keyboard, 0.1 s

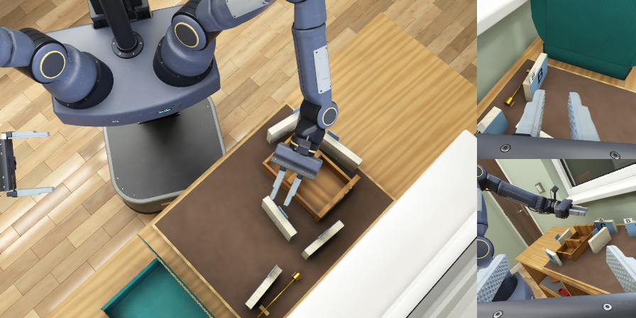R -423 1015 351, 99 7 9, 6 40 -92, 110. L 100 1144 307, -38 48 -79, -89 3 45, 26. Base. Camera 1369, 0 94 33, 100 0 0

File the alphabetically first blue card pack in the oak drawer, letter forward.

L> d4 f12 s23 i3 e3 l2
